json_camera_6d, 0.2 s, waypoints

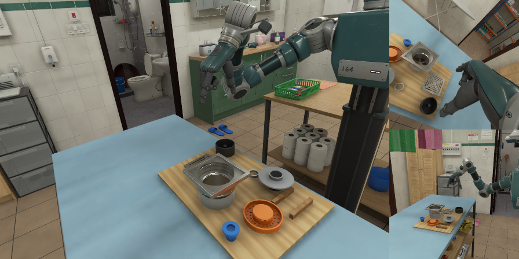R 68 -99 625, 9 89 45, -82 32 -47, 72, tips 15 -12 123, 15 105 124, 6 45 81, -10 40 75, -21 38 75. Base. Camera 434, -9 -89 -45
{"arm": {"position": [0.068, -0.099, 0.625], "rotation": [0.561, 0.326, -0.761, -0.823, 0.320, -0.470], "gripper": 0.072, "thumb": [0.015, -0.012, 0.123], "index": [0.015, 0.105, 0.124], "middle": [0.006, 0.045, 0.081], "ring": [-0.010, 0.040, 0.075], "little": [-0.021, 0.038, 0.075]}, "base": [0.000, 0.000, 0.000]}

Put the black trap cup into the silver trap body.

{"arm": {"position": [0.067, -0.100, 0.625], "rotation": [0.562, 0.327, -0.760, -0.823, 0.319, -0.471], "gripper": 0.072, "thumb": [0.015, -0.012, 0.123], "index": [0.015, 0.106, 0.124], "middle": [0.006, 0.043, 0.076], "ring": [-0.010, 0.039, 0.068], "little": [-0.022, 0.039, 0.062]}, "base": [0.000, 0.000, 0.000]}
